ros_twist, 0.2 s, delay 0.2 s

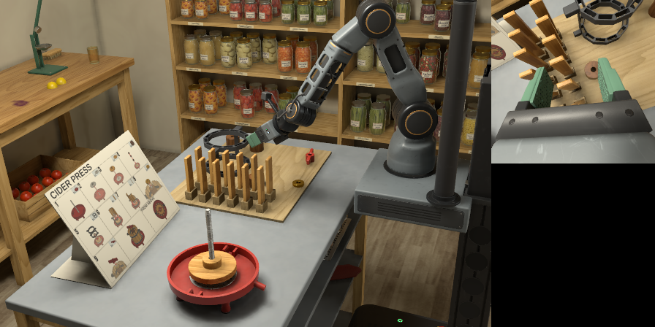R 513 95 215, 79 -18 -59, -23 -97 -1, 65. Base. Camera -196 1665 971, 39 -81 -44, -91 -41 -5

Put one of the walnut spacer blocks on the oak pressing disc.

twist: {linear: {x: 0.098, y: -0.256, z: -0.029}, angular: {x: 0.06, y: 0.09, z: -0.57}}
gripper: {position: 0.065}
cmd_vel: {linear: {x: 0.000, y: 0.000}, angular: {z: 0.00}}
